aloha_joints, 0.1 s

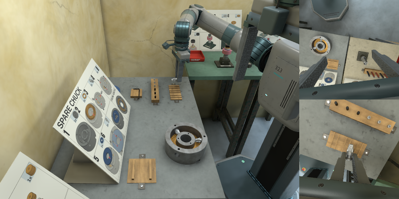R joints 130 75 -118 134 -76 91 62, 399 -385 82, 0 0 -100, -9 -100 0, 19. L joints 145 32 -110 83 133 -107 49, 527 219 414, 0 0 -100, 0 100 0, 128. Torso joints 595. Base. Camera 846 473 648, -25 -76 -59, -95 32 0
[2.522, 0.563, -1.917, 1.441, 2.327, -1.875, 0.855, 1.00, 2.266, 1.314, -2.056, 2.339, -1.319, 1.595, 1.080, 0.15, 0.595, 0.000, 0.000, 0.000]

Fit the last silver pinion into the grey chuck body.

[2.522, 0.563, -1.917, 1.442, 2.327, -1.873, 0.856, 1.00, 2.204, 1.154, -2.010, 2.310, -1.291, 1.518, 0.776, 0.00, 0.595, 0.000, 0.000, 0.000]
